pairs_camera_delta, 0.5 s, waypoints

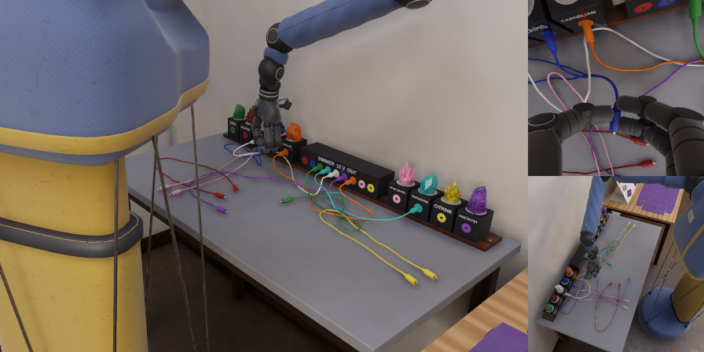R -3 -86 1726, -9 85 52, 45 50 -74, 4, tips 0 -15 158, 15 10 161, -15 14 160. Base. Camera 723, 2 -91 -41

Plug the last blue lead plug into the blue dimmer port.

position x=+27 y=-2 z=-6 rotation rx=+2.8 ry=+40.7 rz=+18.8 grip=-4 thumb thumb_x=+0 thumb_y=+13 thumb_z=-7 index index_x=+0 index_y=-12 index_z=-7 middle middle_x=+0 middle_y=-10 middle_z=-5 | base forward=+0 left=+0 turn_left=+0.0
